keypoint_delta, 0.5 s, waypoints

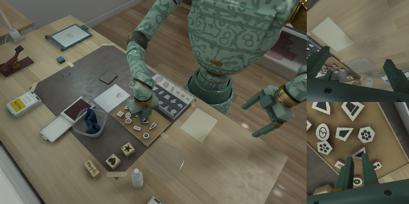R -26 710 452, 0 100 -1, 91 0 42, 16. L 344 577 366, -41 91 -2, 5 0 -100, 100. Base. Camera 753, 2 80 60, 100 -2 0

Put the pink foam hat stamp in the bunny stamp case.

R501508500478500492518501510 B500500500
